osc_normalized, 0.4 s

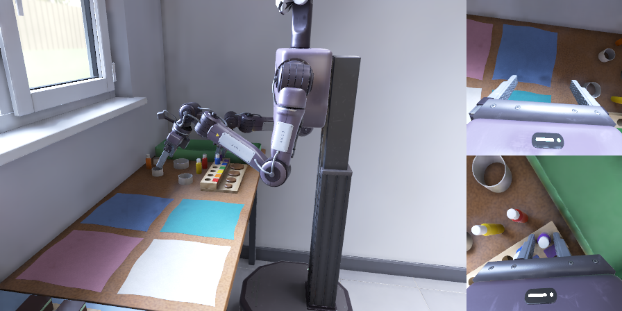R 401 -242 59, 30 -17 -94, -48 -87 0, 38. L 528 171 185, 50 -1 -87, 0 -100 1, 110. Base. Camera 109 1301 606, 14 -94 -33, -99 -15 1

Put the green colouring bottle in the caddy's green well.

[-0.005, -0.117, 0.292, 0.001, 0.003, -0.074, 0.31, 0.000, 0.000, 0.000, 0.000, 0.000, 0.000, -1.00, 0.000, 0.000, 0.000]
